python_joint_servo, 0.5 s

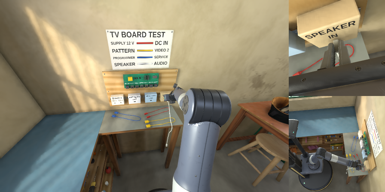R joints 18 31 78 26 29 -35, 671 -146 900, 72 -1 -69, -1 -100 0, 11. Torso joints 311. Base. Head -8 32. Camera 30 141 1358, 84 -12 -53, -14 -99 0
arm.servo_j([0.311, 0.544, 1.357, 0.457, 0.499, -0.616])
arm.gripper.move(0.011)
torso.move(0.311)
base.move(0.000, 0.000, 0.000)
head.move(-0.138, 0.558)

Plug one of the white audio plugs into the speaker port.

arm.servo_j([0.312, 0.539, 1.362, 0.447, 0.498, -0.608])
arm.gripper.move(0.000)
